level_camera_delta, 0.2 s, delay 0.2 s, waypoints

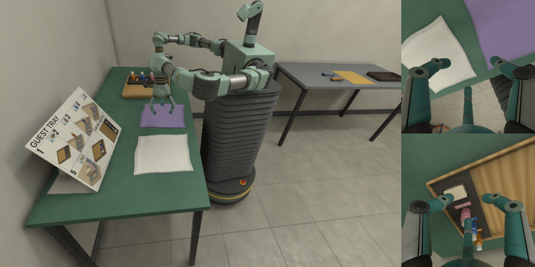R -273 596 1476, 0 100 0, -67 0 -74, 61, tips 0 -39 147, 33 19 147, -33 19 146. L -159 548 848, 0 100 0, -18 0 98, 80, tips 0 54 147, 39 -23 147, -39 -23 147. Base. Camera 715, 5 64 77, 100 -7 0

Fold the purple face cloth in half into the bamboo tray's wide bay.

R497496456500474500501t500500500i500500500m499500501 L506505518500518500481t500492500i490506500m510506500 B500500500
